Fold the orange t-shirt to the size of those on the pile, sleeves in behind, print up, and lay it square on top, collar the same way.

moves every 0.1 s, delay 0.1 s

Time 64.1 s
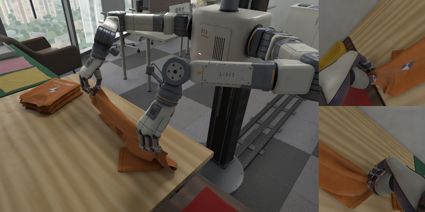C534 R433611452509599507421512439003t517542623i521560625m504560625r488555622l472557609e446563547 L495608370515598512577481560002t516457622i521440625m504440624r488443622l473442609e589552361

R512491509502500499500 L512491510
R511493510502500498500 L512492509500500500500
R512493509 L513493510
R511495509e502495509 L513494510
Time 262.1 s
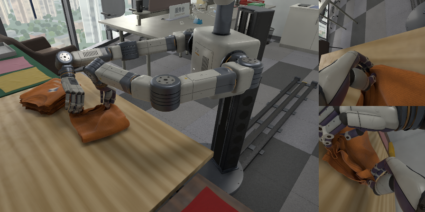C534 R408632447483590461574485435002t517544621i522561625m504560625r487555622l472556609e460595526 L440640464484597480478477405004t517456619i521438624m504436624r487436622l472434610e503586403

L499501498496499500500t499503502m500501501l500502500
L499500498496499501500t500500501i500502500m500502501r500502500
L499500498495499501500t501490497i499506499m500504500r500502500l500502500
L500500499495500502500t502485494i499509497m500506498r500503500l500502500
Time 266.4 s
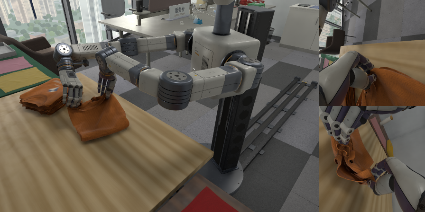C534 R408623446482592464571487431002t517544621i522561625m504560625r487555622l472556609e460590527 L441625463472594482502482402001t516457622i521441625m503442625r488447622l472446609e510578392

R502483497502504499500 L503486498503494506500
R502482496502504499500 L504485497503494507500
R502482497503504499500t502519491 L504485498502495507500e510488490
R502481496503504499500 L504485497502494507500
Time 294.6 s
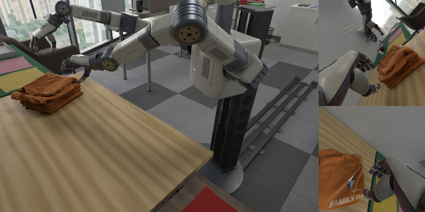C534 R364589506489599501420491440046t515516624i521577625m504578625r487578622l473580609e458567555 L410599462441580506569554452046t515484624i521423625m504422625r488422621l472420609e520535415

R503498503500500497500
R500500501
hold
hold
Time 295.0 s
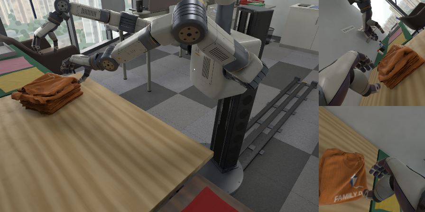C534 R366588508495600501420496440046t515516624i521577625m504578625r487578622l473580609e459566553 L410599462441580506569554452046t515484624i521423625m504422625r488422621l472420609e520535415

L490507503t500499500i500501500m500501500r500501500l500501500
L480513506501500500500i500499500m500499500r500502500l500502500
L474519509t501494499i500502500m500501500
L474518508501499500500t500498500i500503500m500503500r500503500l500502500
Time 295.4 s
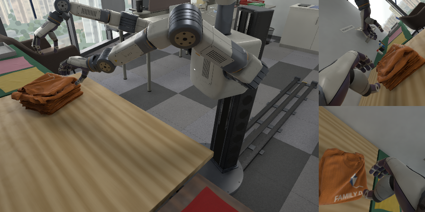C534 R366588508495600501420496440046t515516624i521577625m504578625r487578622l473580609e458566553 L406602463441580507569555453045t515483624i521423625m504422625r488423622l472421609e517539416

L477517508501499500500t501491499i500504500m500503500r500502500
L478515507t500500501m500503500r500502500l500502500
L479514507502500501500t500493499i500503500l500502500
L480515507t500502500m500503500r500502500l500503500
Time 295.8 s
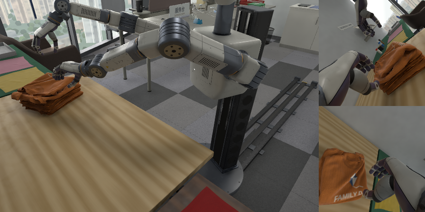C534 R366588508495600501420496440046t515516624i521577625m504578625r487578622l473580609e458566553 L397608466441581507570555454036t515477624i521426625m504425625r488425622l472423609e510549420

L481514506t500495499i500502500m500501500r500502500
L483514507501499500500t500503500i500499500m500499500
L484513507t500496500i500501500m500501500
L485513507t500503501i500499500m500501500
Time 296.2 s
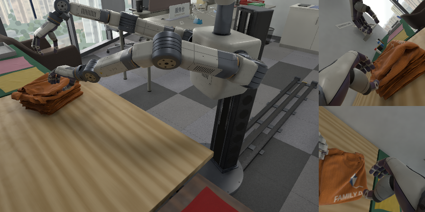C534 R366589507495600501420496440046t515516624i521577625m504578625r487578622l473580609e458566553 L390613469441580508570556455032t515475623i521429625m504427625r488427622l472426609e505559423

L486512506
L487510506
L488507505t500502500
L489504505
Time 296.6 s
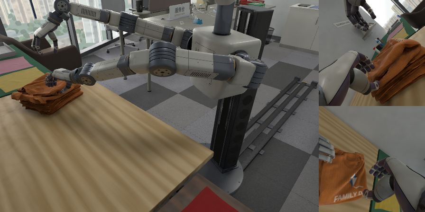C534 R366589508495600501420496440046t515516624i521577625m504578625r487578622l473580609e458566553 L384618471441580509570556455034t515477624i521428625m504428625r488427622l472426609e502568427

L491503505
L491502504
L492501504
L493501503
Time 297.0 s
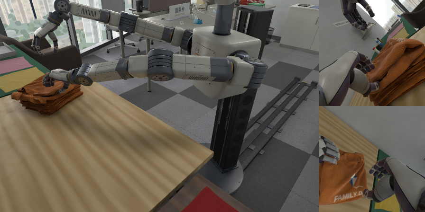C534 R366589508495600501420496440046t515516624i521577625m504578625r487578622l473580609e458566553 L380619473441580508570556455036t515478624i521428625m504428625r488427622l472426609e500575431

hold
hold
hold
L500501499t500497500i500503500m500503500r500503500l500502500
L499502499501500499500t500496499i500501500m500501500r500505500l500505500
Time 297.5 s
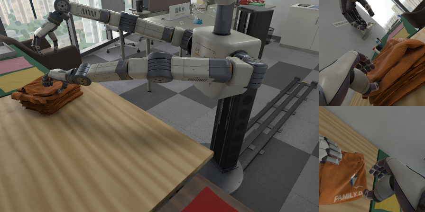C534 R366589508495600501420496440046t515516624i521577625m504578625r487578622l473580609e458566553 L379620474441580508570556455036t515478624i521428625m504428625r488427622l472426609e500578433

L499503499501500498500t500496500i500503500m500504500
L499503500501500498500t500496500i500503500m500504500r500505500l500505500e500507501
L499501500501499498500m500504500l500504500e500507500
L500502499501499498500t500497500i500503500m500504500r500505500l500505500e499506499
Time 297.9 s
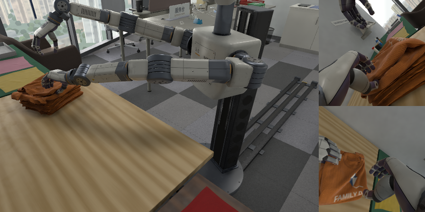C534 R366589508495600501420496440046t515516624i521577625m504578625r487578622l473580609e458566553 L378621474442581509571555456028t515474624i521431625m504432625r488433622l472431609e499580434

L500502499501500498500t500497500i500503500m500504500e500504500
L500503499500500498500t500497500i500509500m500504500r500505500l501505500e500504501
L499502500500500498500t500497500i500503500m500505500e499506504
L499502500501500498500t500497500i500504500m500504500
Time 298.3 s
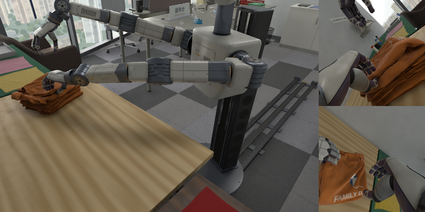C534 R366588507495600501420496440046t515516624i521577625m504578625r487578622l473580609e459565553 L379621474445583510573553457018t515470624i521437625m504437625r488439622l472437609e499582434

Lt500497500i500503500
Lt500497500
Lt500496499i500501500m500501500r500504500l500504500
Lt501490497i500504498m500504499r500505500l500505500
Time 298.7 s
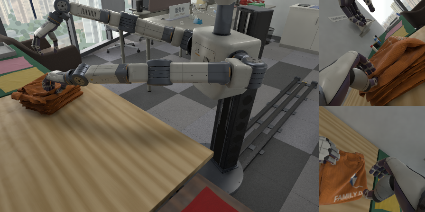C534 R366589508495600501420496440046t515516624i521577625m504578625r487578622l473580609e458566553 L378622474446584511574553457011t515467624i521441625m504440625r488440622l473439609e499584434

Lt501485495i500507497m500506498r500505500
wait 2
Lt501491497l500501500
Lr500501500
Li499506499
Lt501491497m501504499l500501500
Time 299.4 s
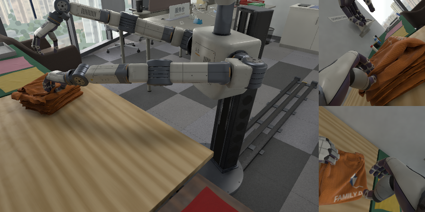C534 R366589508495600501420496440046t515516624i521577625m504578625r487578622l473580609e458566553 L378622474446584511574553457001t516459622i521443624m504444624r488446622l473444609e499584434

Lr500501500
Lt501490496i500507498l500501500
Lt501489496m500504499r500502500l500501500
Ll500501500
L501498499i500507497m500505498l500501500
L501495499500499501500t501488496l500501500
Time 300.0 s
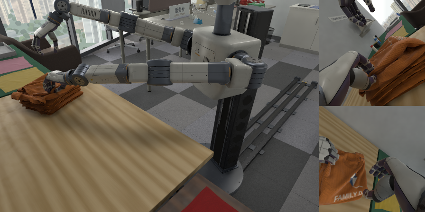C534 R366589508495600501420496440046t515516624i521577625m504578625r487578622l473580609e458566553 L378622474446584511574553457001t516460623i521443625m504445625r488448622l473446609e499584434

L501492498500499502500
L502493498501499502500
L502495497501499502500
L502498497501498503500
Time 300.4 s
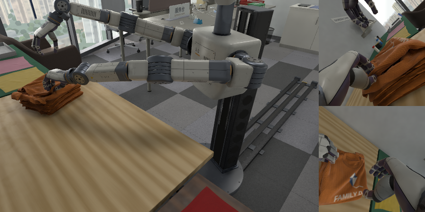C534 R366589508495600501420496440046t515516624i521577625m504578625r487578622l473580609e458566553 L379619473444582510573555459000t516459623i521443625m504445625r488449622l472447609e500580432

L502499496501498503500i499508497
L503500495501498502500
L504499494501498502500
L504500493501498502500
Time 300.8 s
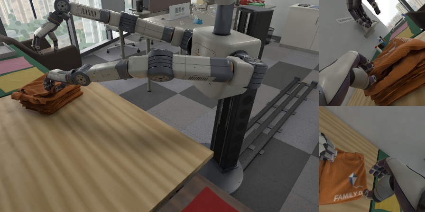C534 R366589508495600501420496440046t515516624i521577625m504578625r487578622l473580609e458566553 L379619471442580510572557461000t516459623i521443625m504445625r488449622l472447609e500575431

L504500492501498502500
L504500492501498502500
L504500493500498502500
hold
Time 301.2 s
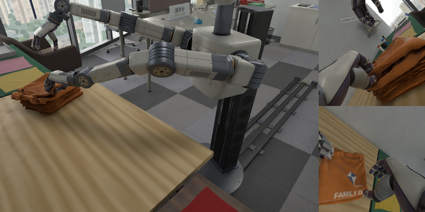C534 R366589508495600501420496440046t515516624i521577625m504578625r487578622l473580609e458566553 L381619468439578510571560464000t516459623i521443625m504445625r488449622l472447609e501570430

L501500498
hold
hold
hold
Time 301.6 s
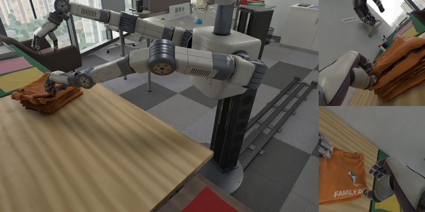C534 R366589508495600501420496440046t515516624i521577625m504578625r487578622l473580609e458566553 L381619467438578509571561464000t516459623i521443625m504445625r488449622l472447609e501568431

L500503502
L500505504
L500506504
L500504503t501490496i500507498
L499502502t501493497i500506498m500504498
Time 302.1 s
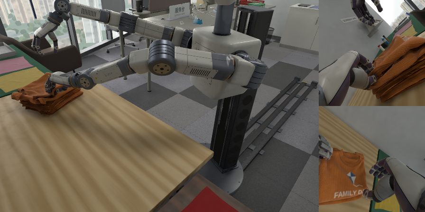C534 R366589508495600501420496440046t515516624i521577625m504578625r487578622l473580609e458566553 L381620468438578509571560464000t516459623i521443625m504445625r488449622l472447609e501569432

L499500502t500494498m500503499e499504498
L498499502t500497499i500504499m500501499r500498500l500498500e499505497
L498499501t500504501i500498500m500496500r500493500l500494500e499505497
L498499501t499508501i500495500m500494500r500492500l500491500
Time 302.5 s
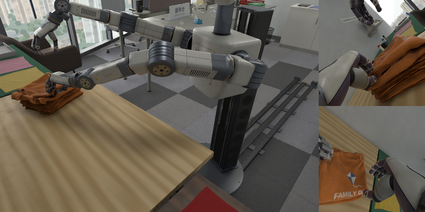C534 R366588508495600501420496440046t515516624i521577625m504578625r487578622l473580609e458565553 L381620469438578509571561464001t516460623i521443625m504445625r488448622l472446609e501570432

L498498500t499510501i500493500m500492500r500491500l500492500
Lt499509501i500493501r500492500l500493500
L499498500t500507501i500494501m500494501r500492500l500492500
L501498500m500496500
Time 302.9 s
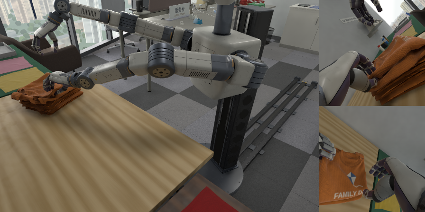C534 R366589508495600501420496440046t515516624i521577625m504578625r487578622l473580609e458566553 L380620469438578509571560464017t515469624i521437625m504437625r488438621l472437609e501571431

L504498499t500504500i500496500m500496500r500495500l500494500e502495494
L507498498t500503500
L510497496t500504500i500496500m500496500r500496500l500496500
L512497496
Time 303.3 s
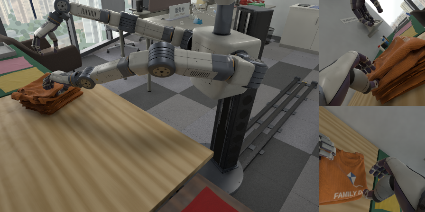C534 R366589508495600501420496440046t515516624i521577625m504578625r487578622l473580609e458566553 L382619469438578509571561465028t515474624i521432626m504432625r488431622l472429609e501569430

L514497495t500504500i500496500m500496500r500496500l500496500
L516496495499502498500m500497500e507485483
L517494495497504497500t500505500i500496500m500496500r500496500l500496500e509487477
L519492493496506496500m500497500r500497500
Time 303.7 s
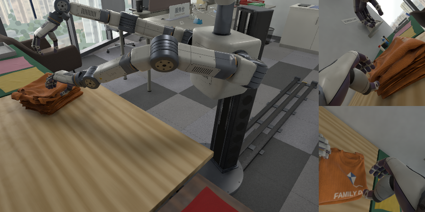C534 R366589508495600501420496440046t515516624i521577625m504578625r487578622l473580609e459566553 L386618467438578509571561464035t515478625i521428626m504428625r488428622l472425609e503562426

L521491493496507496500t501505500i500496500m500496500r500496500l500496500
L523489493496507496500m500497500r500497500
L523488495496506496500t500504500i500496500m500496500r500496500l500496500
L522487495496505496500
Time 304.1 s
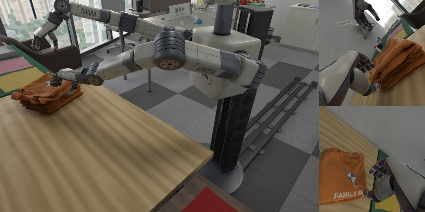C534 R366589508495600501420496440046t515516624i521577625m504578625r487578622l473580609e458566553 L394615465442581509571555456044t515483625i521424626m504424625r488423622l472421609e508557417

L521486496496505495500t500504500i500496500m500496500r500496500l500496500
L521485495496505495500
L521484496496505495500t500504500i500496500m500496500r500496500l500496500
L520482497495505495500
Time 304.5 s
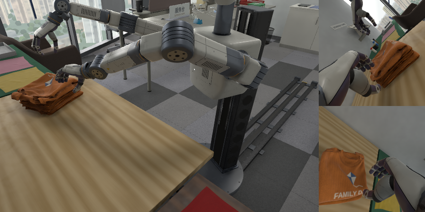C534 R366589508495600501420496440046t515516624i521577625m504578625r487578622l473580609e458566553 L402610463447585508570549448052t515487625i521420626m504420625r488419622l472417610e513548412

L520480498495506495500t500504500i500496500m500496500r500496500l501497500
L521479498496506495500e515486487
L520480498496505495500l500499500e514490485
L513487498
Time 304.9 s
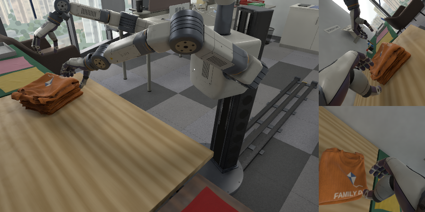C534 R366589508495600501420496440046t515516624i521577625m504578625r487578622l473580609e459566553 L411603461453588506569541440060t515491625i521416626m504416625r488415622l472413609e519541409

hold
hold
L499500500
hold
